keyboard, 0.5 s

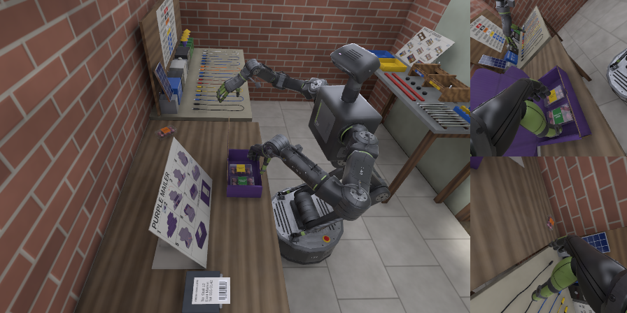R -5 731 1275, -21 93 31, -85 -2 -53, 96, tips 15 -12 123, 21 105 124, 4 107 125, -13 107 122, -28 104 102. L 135 758 763, -17 98 -4, 20 -1 -98, 69, tips 15 -5 125, 21 -88 126, 4 -88 126, -13 -89 122, -27 -87 110. Base. Camera 905, 3 68 73, 100 -4 0

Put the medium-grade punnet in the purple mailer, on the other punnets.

R> a1 f1 L> a1 f1 x1 B 90 -18 13.3
